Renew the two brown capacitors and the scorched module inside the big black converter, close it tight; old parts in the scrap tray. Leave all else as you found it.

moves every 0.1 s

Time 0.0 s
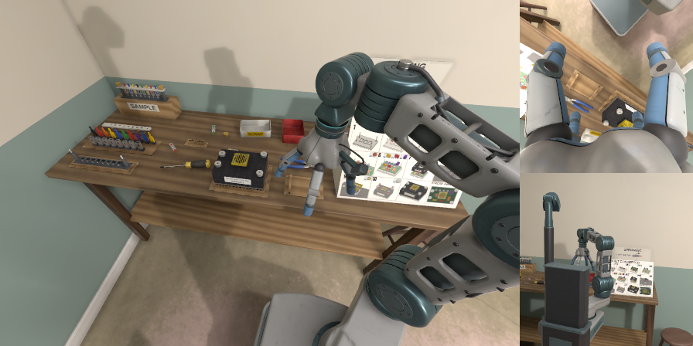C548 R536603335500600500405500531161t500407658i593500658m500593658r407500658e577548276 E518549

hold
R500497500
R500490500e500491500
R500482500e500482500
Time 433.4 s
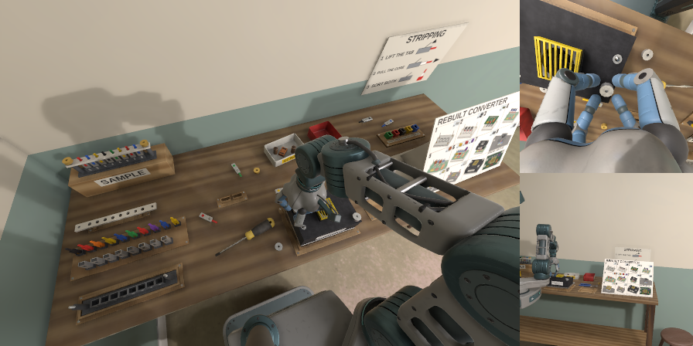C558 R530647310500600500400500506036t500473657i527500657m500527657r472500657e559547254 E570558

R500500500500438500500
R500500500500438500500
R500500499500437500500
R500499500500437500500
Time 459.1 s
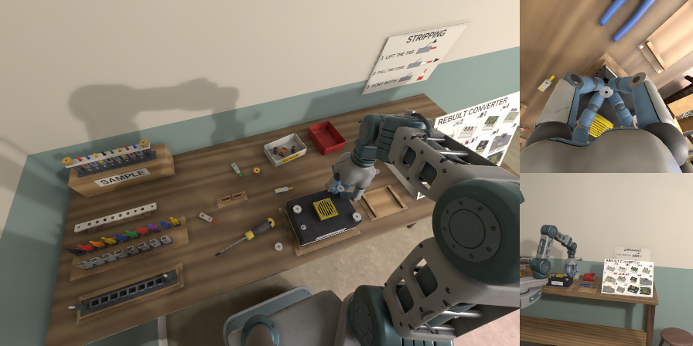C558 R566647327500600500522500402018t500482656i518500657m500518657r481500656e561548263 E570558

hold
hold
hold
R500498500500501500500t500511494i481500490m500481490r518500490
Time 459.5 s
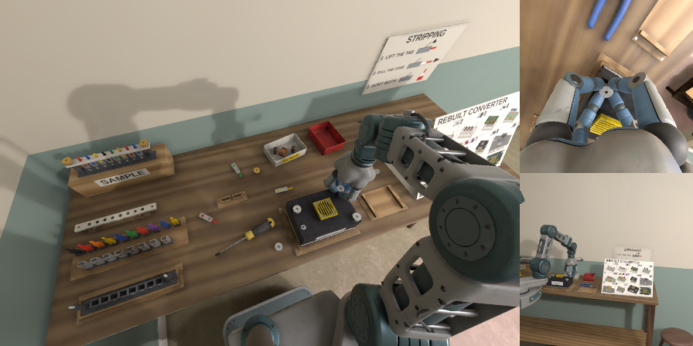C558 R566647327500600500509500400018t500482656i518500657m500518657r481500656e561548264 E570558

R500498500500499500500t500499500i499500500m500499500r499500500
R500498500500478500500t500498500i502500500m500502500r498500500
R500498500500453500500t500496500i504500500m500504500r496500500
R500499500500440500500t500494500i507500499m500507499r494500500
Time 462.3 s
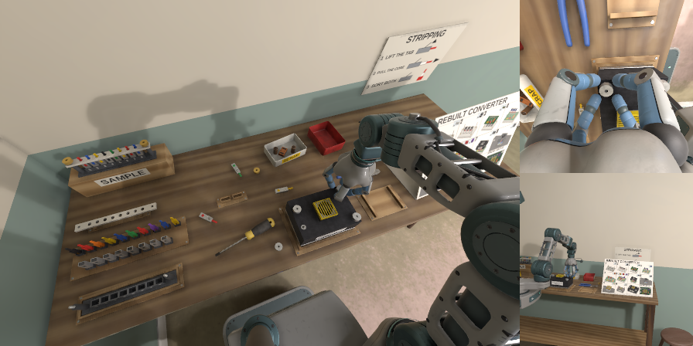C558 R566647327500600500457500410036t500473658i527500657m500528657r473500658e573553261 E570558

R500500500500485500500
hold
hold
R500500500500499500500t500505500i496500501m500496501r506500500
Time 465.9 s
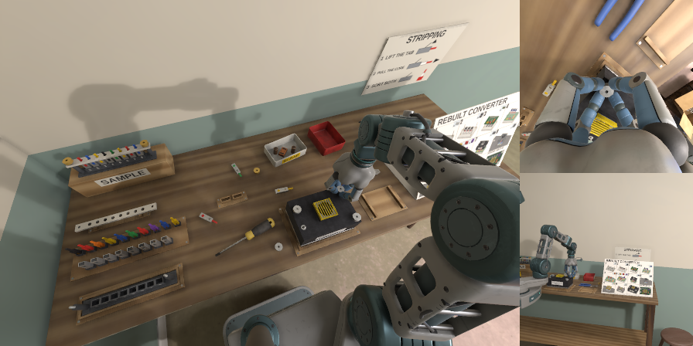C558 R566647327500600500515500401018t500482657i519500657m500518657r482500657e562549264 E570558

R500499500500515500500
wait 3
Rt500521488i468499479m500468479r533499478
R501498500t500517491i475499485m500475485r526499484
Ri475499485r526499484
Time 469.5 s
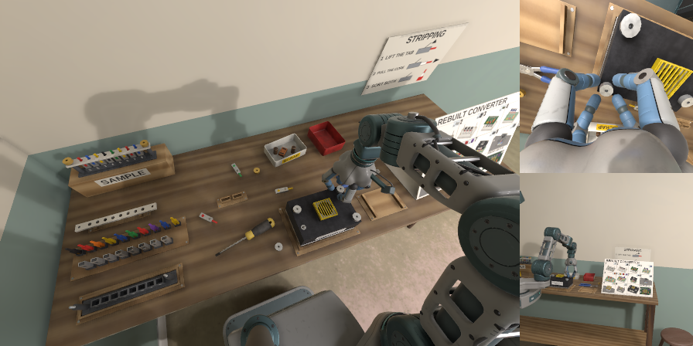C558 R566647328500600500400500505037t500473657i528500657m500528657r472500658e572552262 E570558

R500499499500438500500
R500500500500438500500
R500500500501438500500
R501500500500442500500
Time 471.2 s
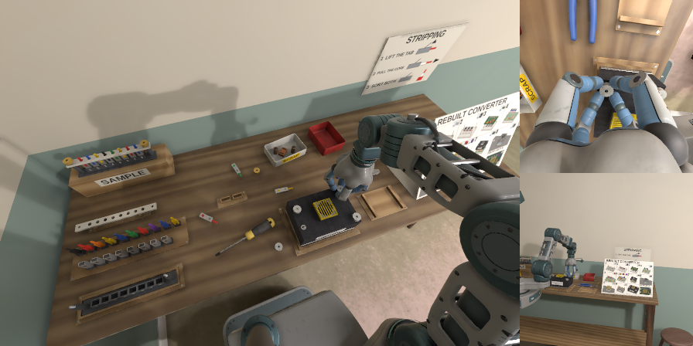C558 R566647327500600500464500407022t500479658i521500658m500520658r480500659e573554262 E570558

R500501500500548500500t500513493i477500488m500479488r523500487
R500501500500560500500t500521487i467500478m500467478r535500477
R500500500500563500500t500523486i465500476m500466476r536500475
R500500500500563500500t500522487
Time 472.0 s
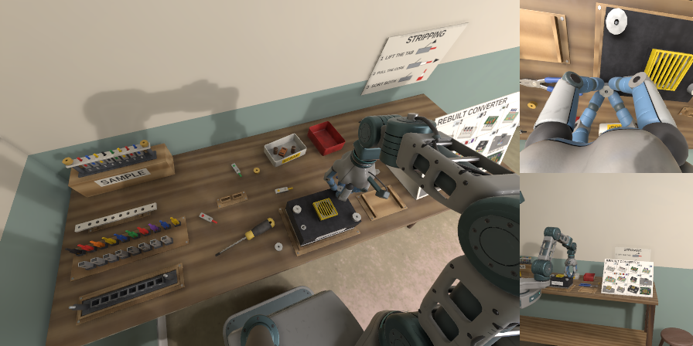C558 R566648327500600500411500545018t500482656i518500657m500518657r482500657e571552262 E570558

R500499499500563500500
R500499499500562500500
R500499500499562500500
R500499500499563500500
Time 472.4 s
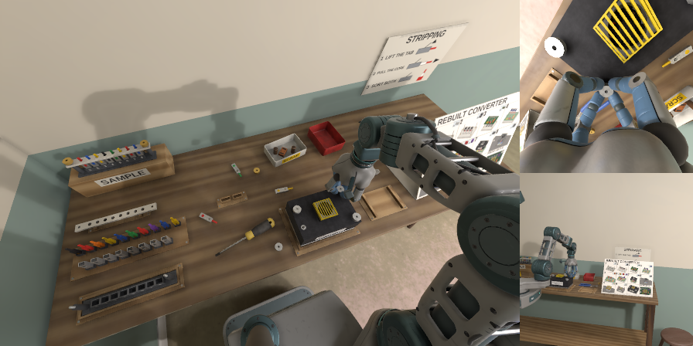C558 R566648327500600500469500595018t500482656i518500657m500518657r482500657e571552262 E570558

R500499500500563500500
R500499499500563500500
R500499500500562500500
R500499500500562500500
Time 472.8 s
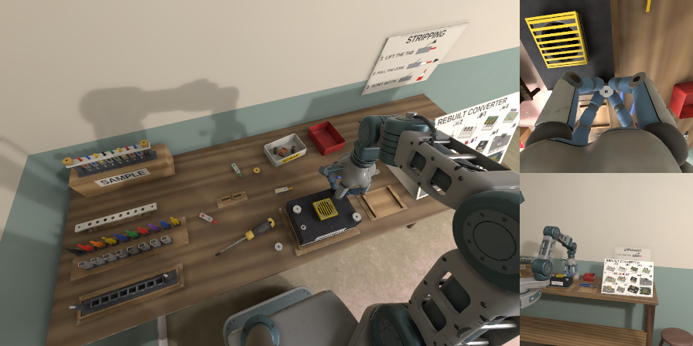C558 R566648327500600500555500583018t500481656i518500657m500518657r482500657e569551263 E570558

R500499500500563500500
R500499500500563500500
R500499500500563500500
R500499500501562500500
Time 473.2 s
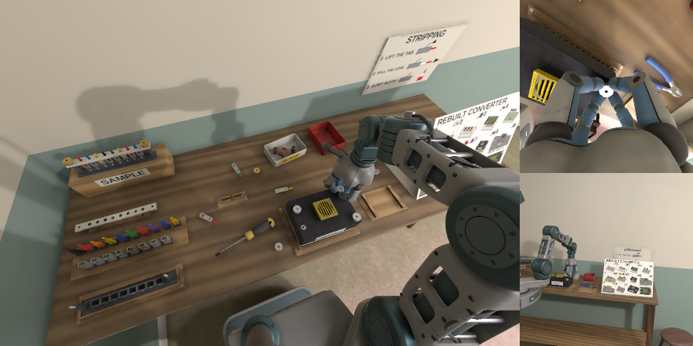C558 R566648327500600499600500498018t500481656i518500657m500518657r482500657e566550263 E570558

R500499500501562500500
R500499500500563500500
R500499500500563500500
R500499500500563500500
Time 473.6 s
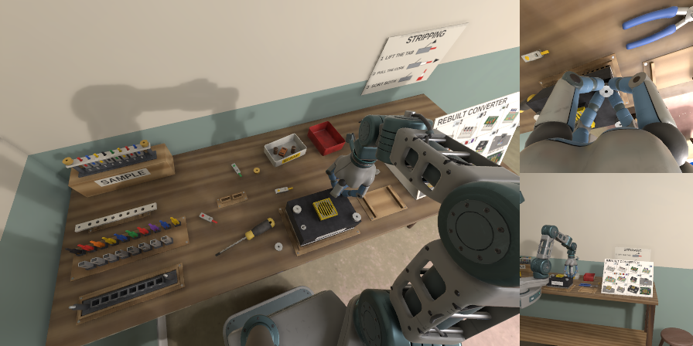C558 R566648327500600500561500421018t500481656i518500657m500518657r482500657e563549264 E570558

R500499500500558500500
R500499500500538499500
hold
hold
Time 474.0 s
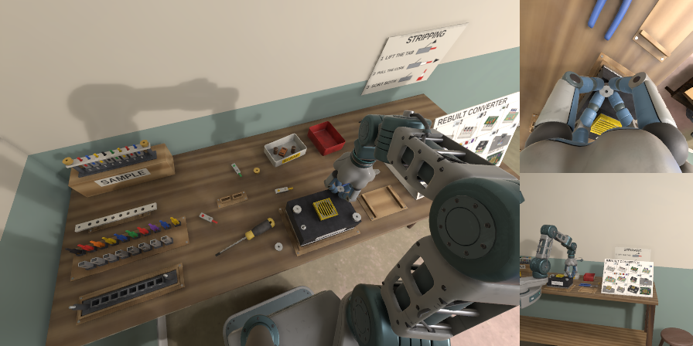C558 R566648327500600499509499400018t500481656i519500657m500518657r482500657e561549264 E570558

hold
R500499500501502500500t500511495i481500490m500482490r519500490
R500499500501500500500t500499500i501500500m500499500r501500500
R500499500500478500500t500498500i502500500m500502500r498500500
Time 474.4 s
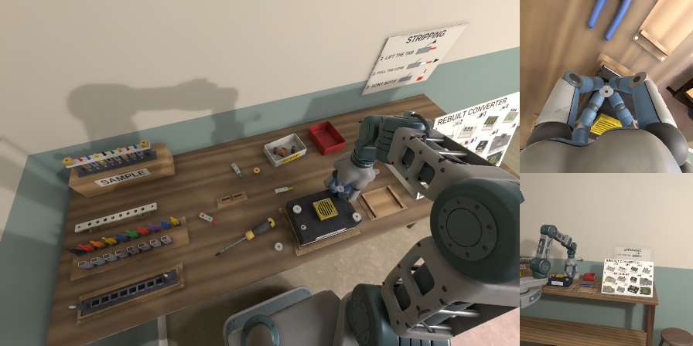C558 R566647327500600500512500401021t500480657i520500658m500519658r481500658e561548264 E570558

R500499500500453499500t500496500i504500500m500504500r496500500
R501499500500440500500t500494500i506500499m500507499r492500499
R501499500500438500500t500493500i507500499m500508499r492500499
R500500500500438500500t500496501i505500500m500505500r494500500
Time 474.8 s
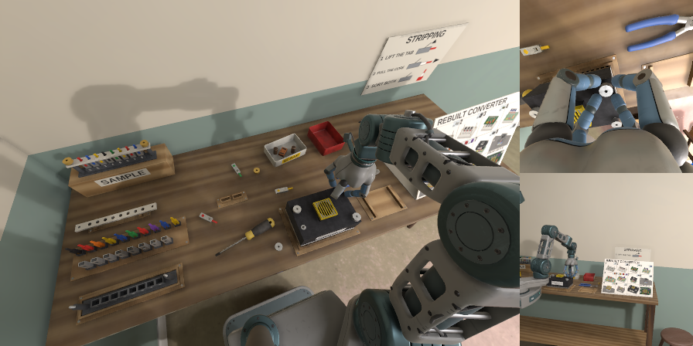C558 R566647328500600500582500442035t500473656i527500657m500527657r473500657e564549263 E570558

R500500500500438500500r498500501
R500500499500437500500i500500501
R500500499500437500500
R500500500500438500500
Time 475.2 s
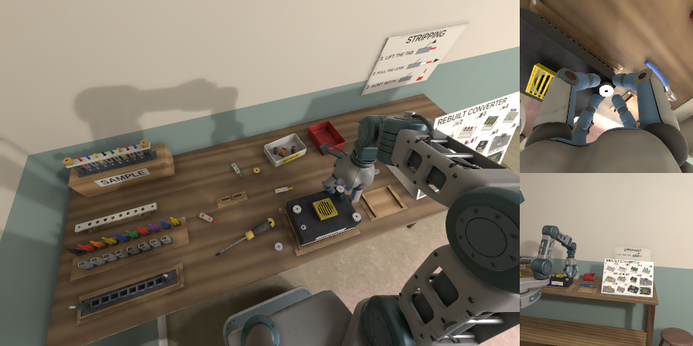C558 R566647327501600500596499528037t500473657i528500658m500528657r472500658e566550263 E570558

R500500500500438500500
R500500500500438501500
R500500500500438500500
R500500500500438500500
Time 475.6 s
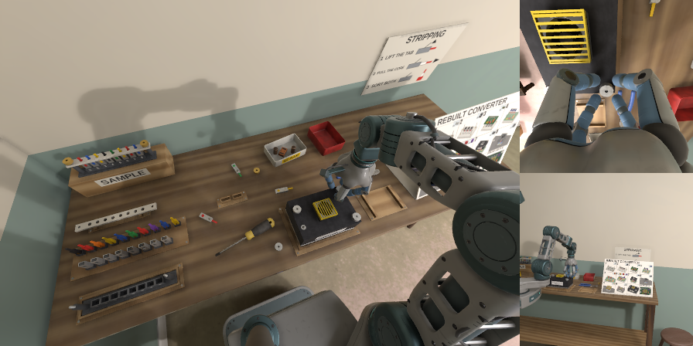C558 R566647327500600500548500588037t500473657i527500658m500528657r472500658e568550262 E570558

R500500500500437500500
R500500500500437500500
R500500500500438500500
R500500500500438500500
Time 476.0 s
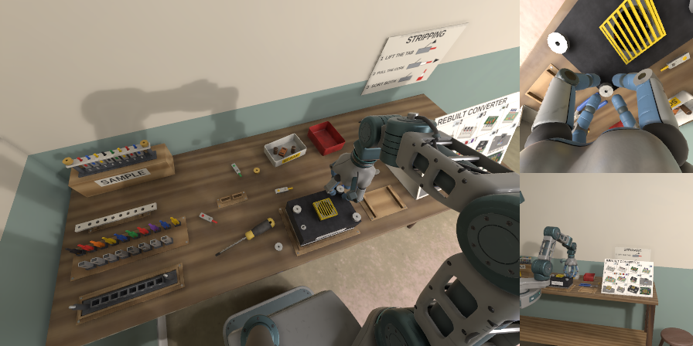C558 R566647328500600500461499592037t500473657i527500658m500528657r472500658e570551262 E570558

R500500500500438500500
R500500499500438499500
R500500500500438499500
R500500500500437500500
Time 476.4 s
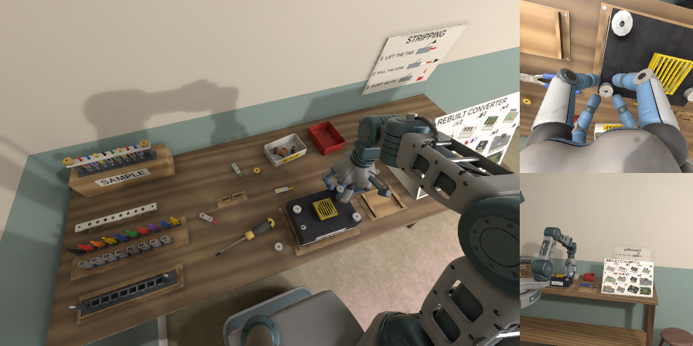C558 R566647328500600500401500516037t500473657i527500658m500528657r472500658e572552262 E570558

R501500500500437500500
R500500499500438500500
R500499499500438500500
R500499500500438500500i500500499
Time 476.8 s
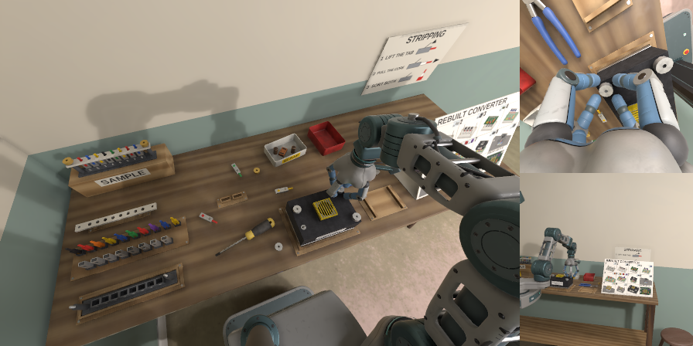C558 R566647327500600500426500433037t500473657i527500658m500528657r472500658e573553262 E570558

R501500500500442500500
R500500500500462500500
R500500500501485500500
hold
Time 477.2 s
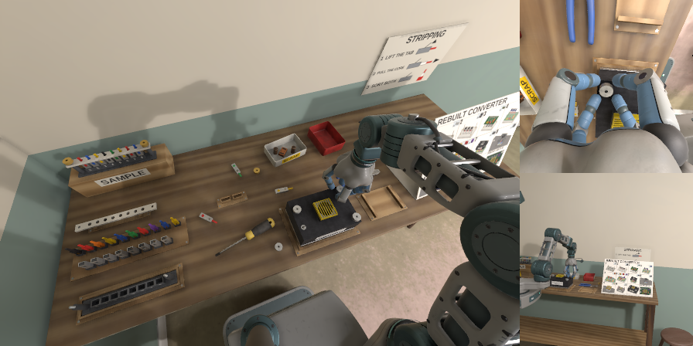C558 R566647327500600500463500407037t500473657i527500657m500528657r472500658e573554261 E570558

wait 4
R500500500
R500501500
hold
hold
R500500500499498500500t500505500i496500500m500495500r506500499
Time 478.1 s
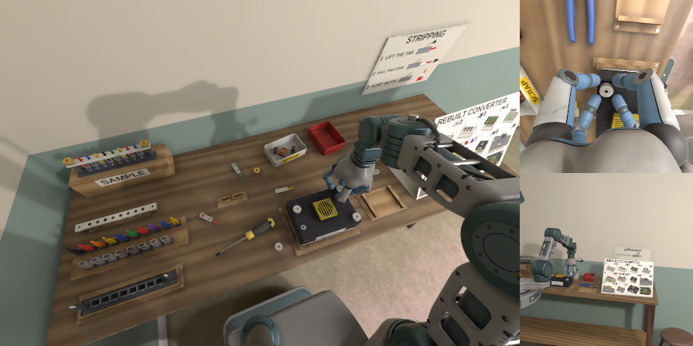C558 R566647327500600500462500407037t500473657i527500657m500528657r473500658e573554261 E570558

R500501500499496500500
R500501500500497500500t500505500r506500500
Rt500505500i496500500m500495500r504500500
Rt500505500i496500500r504500500
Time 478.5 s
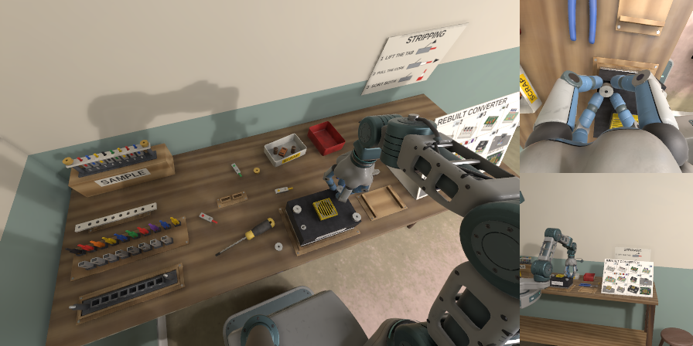C558 R566648328500600500465500406026t500478658i523500657m500523657r479500657e573554262 E570558

R500500500500504500500t500501500m500495500r505500500
R500501499500524500500i496500501m500499500r500500499
R500501499500547500500t500502499i499500500m500499499r501500499
R500501500500559500500t500513494i484500492m500484492r517500492
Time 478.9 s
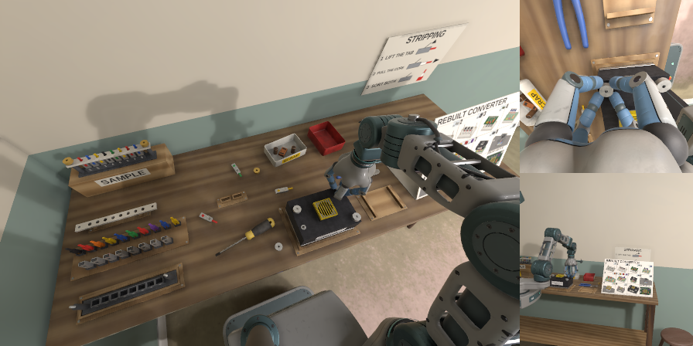C558 R566647327500600500446500416023t500479658i520500658m500520658r479500658e573553262 E570558

R500501500499562500500t500523488i471500481m500469481r533500480
R500500500500562500500t500529482i461500471m500460470r542500469
R500500500500561500500m500461471
R500500500500561500500r540500470
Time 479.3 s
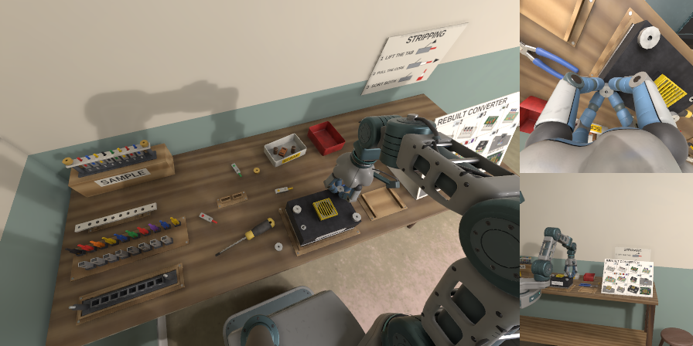C558 R566648327500600500401500489018t500482657i518500656m500518656r482500657e572552262 E570558

R500500500500561500500t500527483
R500500500500561500500e500500500
R500500500500561500500
R500499500500562501500
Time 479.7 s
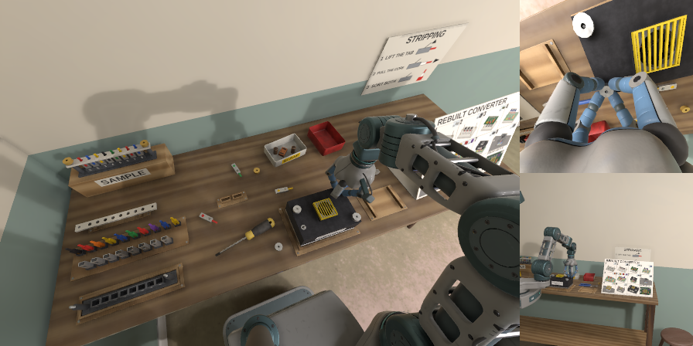C558 R566648328501600501435500576018t500482657i518500656m500518657r482500657e571552262 E570558

R500499500500562501500
R500499500500561501500
R500499500500561500500
R500499500500561500500
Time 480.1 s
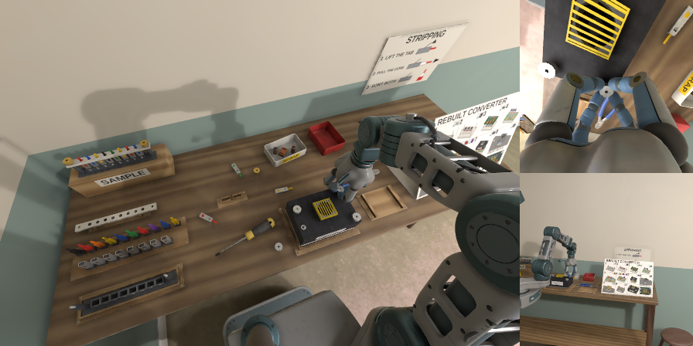C558 R566648327500600500518500598018t500482657i518500656m500518656r482500657e570551262 E570558

R500500500500561500500
R500500500500562500500
R500499500500562500500
R500499500501561500500
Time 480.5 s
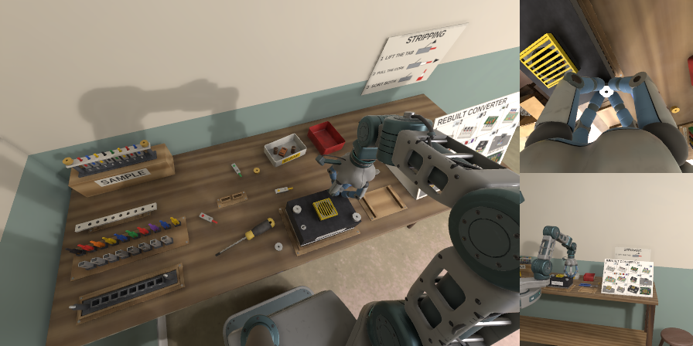C558 R566648327501600499581500558018t500482657i518500656m500518657r482500657e568550263 E570558

R500499500501557500500
R500499500501537500500
R500500500500515500500
hold
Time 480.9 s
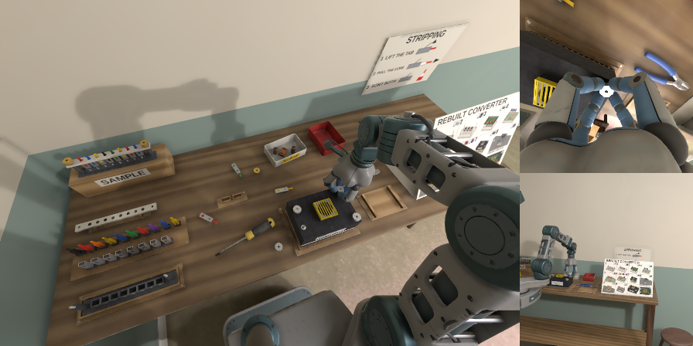C558 R566648327500600500600500497018t500482657i518500656m500518657r482500657e566550263 E570558

hold
R500499500501513500500
R500499500501526500500
R500499500500532500500
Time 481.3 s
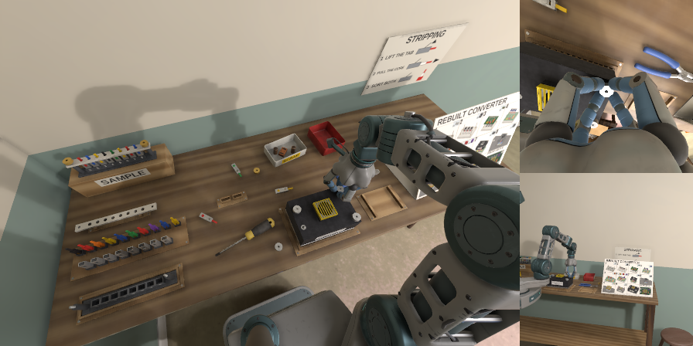C558 R566648327500600500598500480018t500482657i518500656m500518657r482500657e566550263 E570558

R500500500500531500500
R500499500501520500500
hold
hold
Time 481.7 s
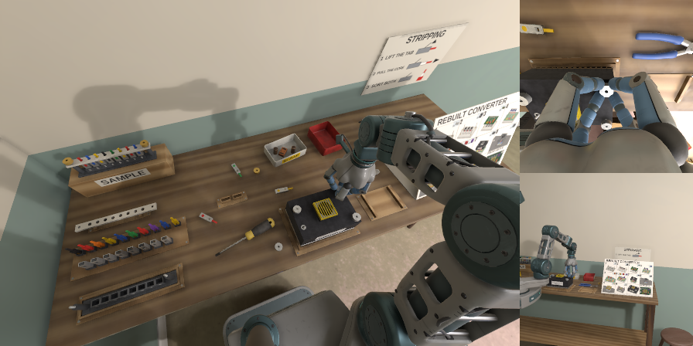C558 R566648327500600500589500454018t500482657i518500656m500518657r482500657e565549263 E570558

R500500500500502499500t500526483i462500470
hold
hold
hold
R500499500t500514493i478500488m500479488r522500488
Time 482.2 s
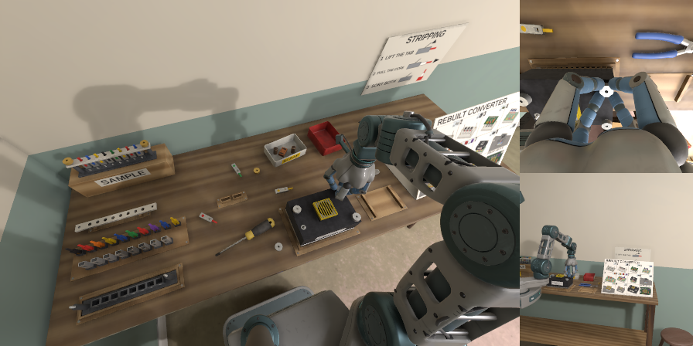C558 R566648327500600500589500454018t500482656i518500656m500519657r482500657e565549264 E570558

R500497500t500500501i500500501m500501500r500500501
R500493500t500498500i502500500m500502500r498500500
R500489499500499500500t500496500i504500500m500504500r496500500
R497482497500492500500t500494499i506500499m500506500r493500499
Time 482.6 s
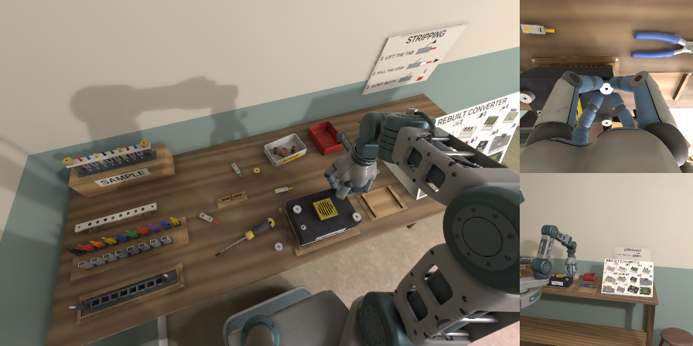C558 R566645327500600500589500454023t500479657i521500657m500521657r479500658e565549262 E570558

R492480493500484500500t500493500i506500500m500506500
R484483487500472500500
R477488481500460500500
R472493478500452500500
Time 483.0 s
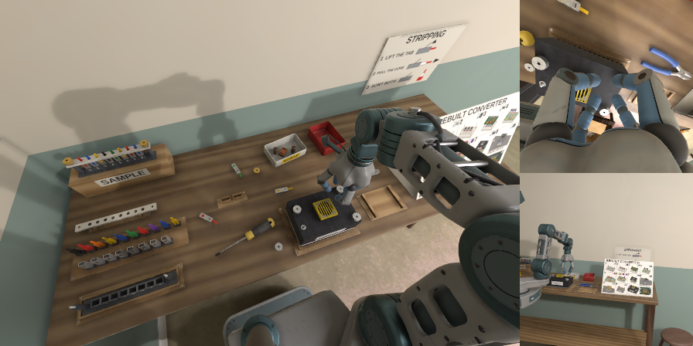C558 R559638321501600501600499499036t500472657i527500657m500527657r473500657e564547255 E570558

R470497476499448500500
R469500475499447500500
R468500474499447501500
R468500474499447501500
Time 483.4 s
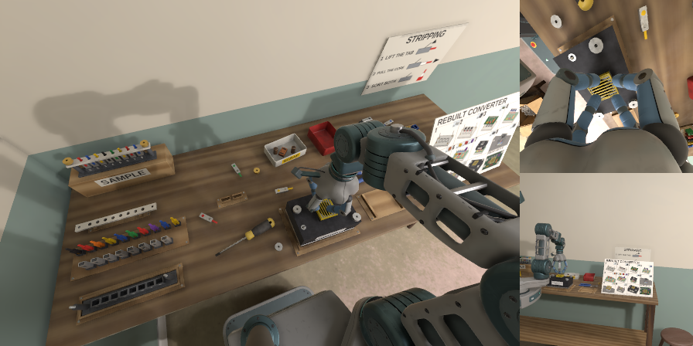C558 R547638312500600501579499561036t500472657i527500657m500527657r473500657e564545247 E570558

R468500474499446500500
R469500475499446500500
R468500475500447500500
R468500475500447501500
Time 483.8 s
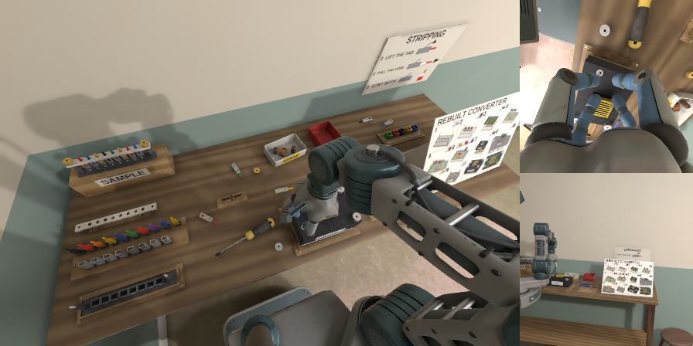C558 R532638300501600501504499600036t500472657i527500657m500527657r473500657e564545242 E570558

R468500475499447500500
R470501476499448500500
R471505477499449500500
R476515480499455500500
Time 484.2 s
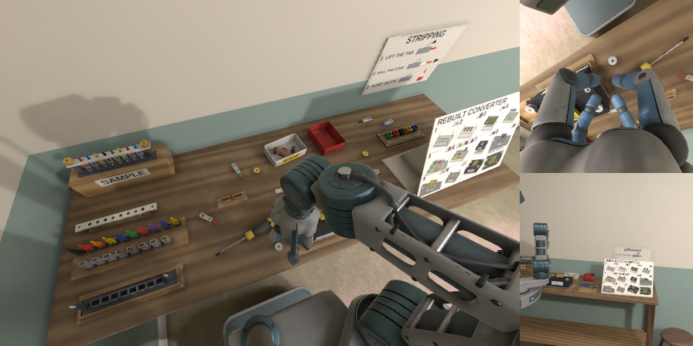C558 R521639292500600501442500581036t500472657i527500657m500527657r473500657e563545241 E570558

R482526485499463500500
R490536492500473501500
R496540496500481501500
R500534499500489501500
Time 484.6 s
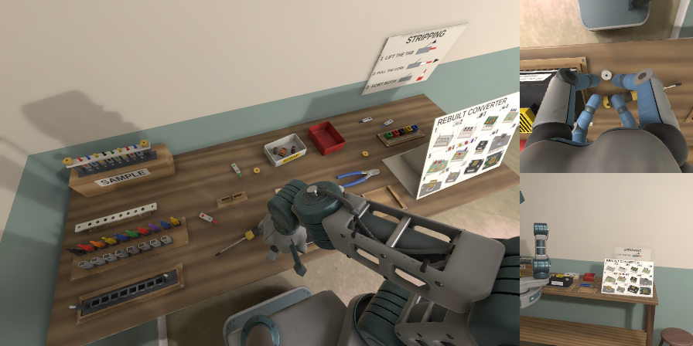C558 R516654287500600500412500548036t500472657i527500657m500527657r473500657e558545246 E570558

R500523500500494500500
R500511500
R500503499500499500500
R501500500
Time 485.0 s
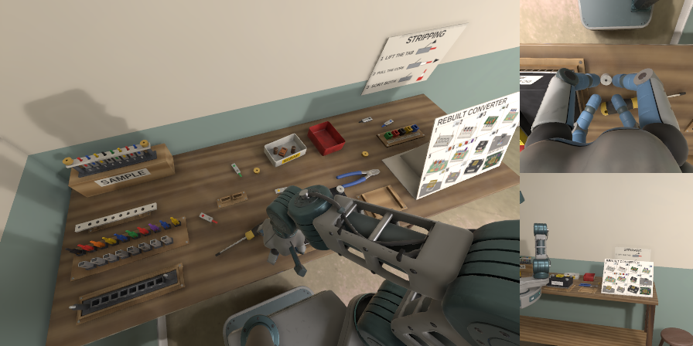C558 R516659287500600500410500544036t500472657i527500657m500527657r473500657e554546249 E570558

hold
hold
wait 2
R500504500
R500509500
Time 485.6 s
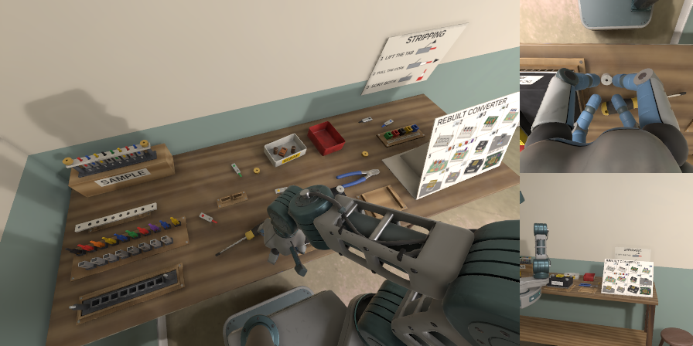C558 R516659288500600500410500544036t500472657i527500657m500527657r473500657e554546250 E570558

R500515500
R500518500
R500518500
R500516500
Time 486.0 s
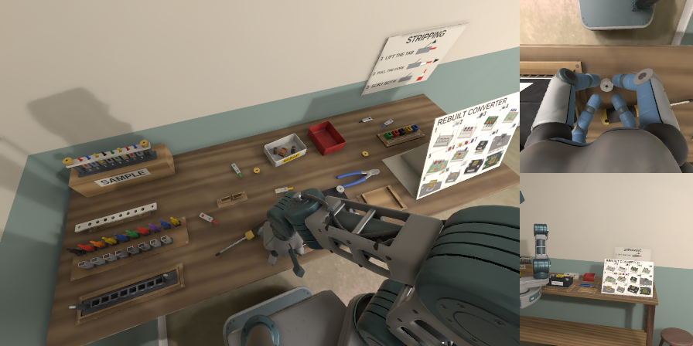C558 R516666288500600500410500544036t500472657i527500657m500527657r473500657e550547253 E570558

R500511499
R500506499
hold
R500501500
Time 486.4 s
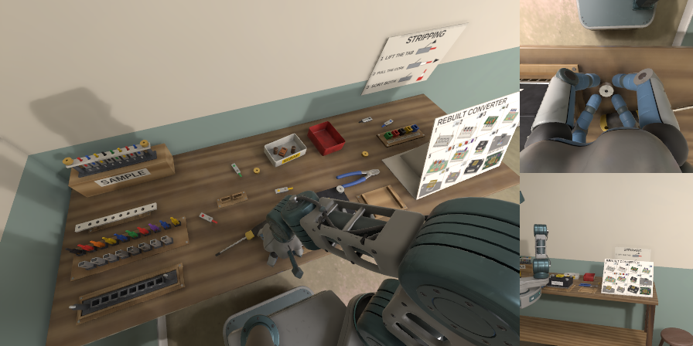C558 R516669287500600500410500544036t500472657i527500657m500527657r473500657e548548255 E570558

hold
Ri501500500
Rm500501501
Rt500511500i490500500m500489500r511500500
Rt500508497i488500495m500488495r512500495
Rt500517492i474500487m500474487r526500487
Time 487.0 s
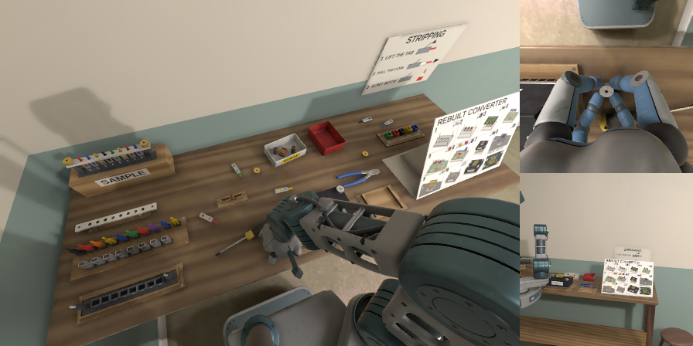C558 R516669287500600500410500544021t500480656i520500656m500520656r481500656e548548255 E570558

Rt500522487i465500478m500466478r534500478
Ri468500480m500469481r531500480
hold
Rm500469480
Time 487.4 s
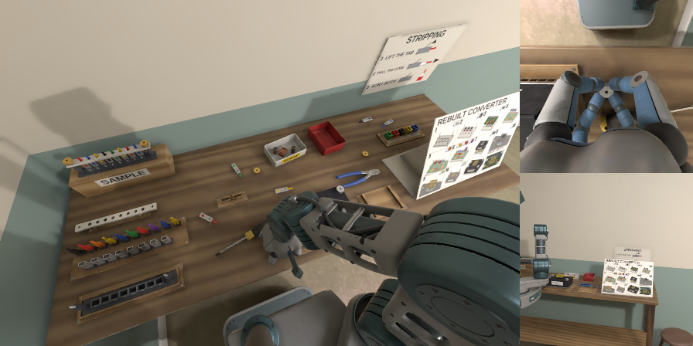C558 R516670287500600500410500544018t500482655i519500655m500518656r482500655e548548255 E570558

Rt500519490
hold
R501499500
R501496500
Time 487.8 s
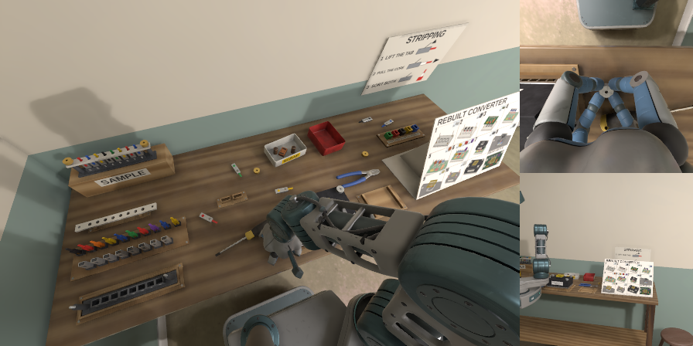C558 R516669287500600500410500544018t500482655i519500655m500518655r482500655e548548255 E570558

R500490500
R500480500500497500500
R501472500500492500500
R503465500500482500500
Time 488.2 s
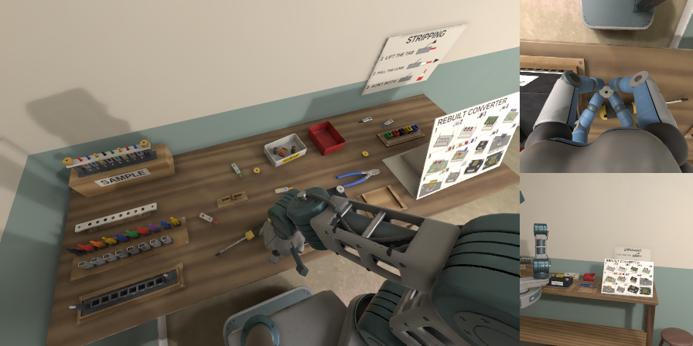C558 R516662288500600500408500540018t500482655i519500655m500518655r482500655e553547251 E570558

R506462500500472500500
R510464501500462500500
R514469501500454500500
R517473502500449500500
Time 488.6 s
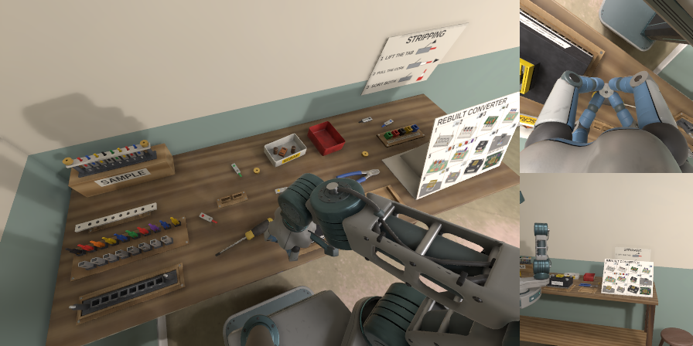C558 R521646288499600500402499481018t500482655i519500655m500518655r482500655e563545242 E570558

R518476503500447499500
R517481505500447499500
R516487507500447499500
R515493511500447500500
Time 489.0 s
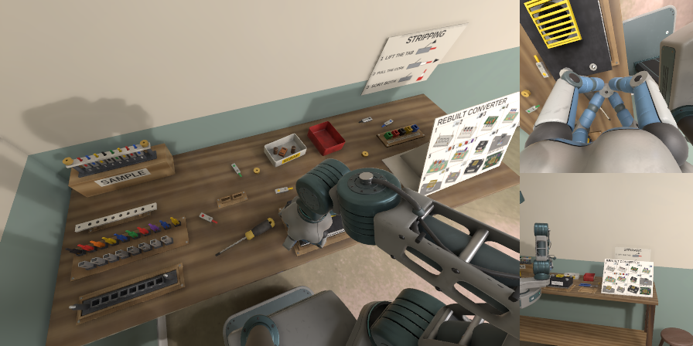C558 R528639290500600500443500418018t500482655i519500655m500518655r482500655e568545238 E570558

R515497513500447500500
R513499514500451499500
R511499512500457499500
R508500509500468500500i468499479r530499481
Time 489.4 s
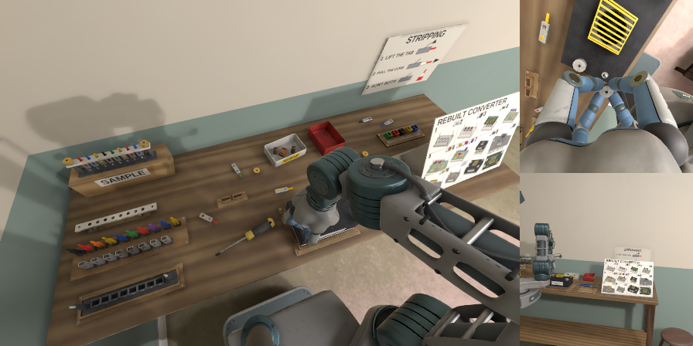C558 R533638296500600499505499400018t500482655i519500655m500518655r482500655e568545239 E570558

R506500506500479500500
R503500502501490500500
hold
hold
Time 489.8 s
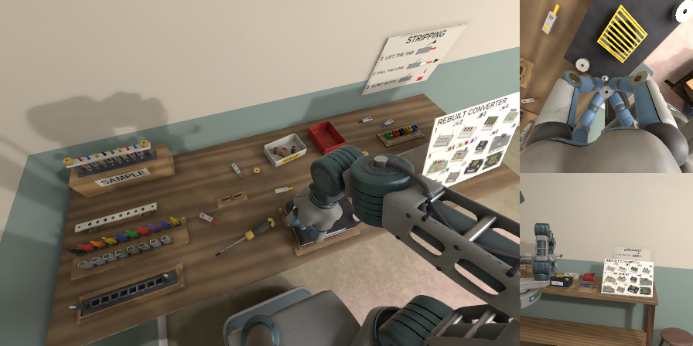C558 R534638297500600500518500402018t500482655i518500655m500518655r482500655e569545240 E570558

hold
hold
R500500500
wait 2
R500503500
R500507500
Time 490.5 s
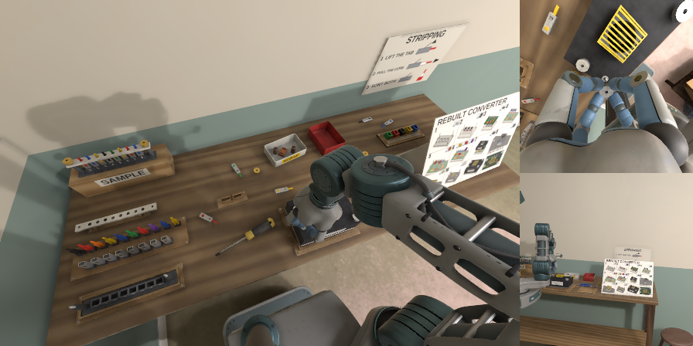C558 R534639297500600500518500402018t500482655i518500655m500518655r482500655e568545240 E570558

R499512500
R499514500
R500514500
R500512500i468499479r531499480
